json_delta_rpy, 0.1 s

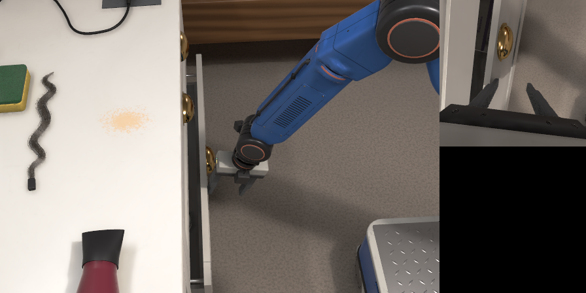R 514 637 303, 9 26 -96, 3 -96 -26, 78. Camera -262 676 1580, 59 -2 -81, -5 -100 -1

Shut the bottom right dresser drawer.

{"arm": {"position": {"x": 0.7, "y": 6.7, "z": 0.4}, "grip": 0.62}}
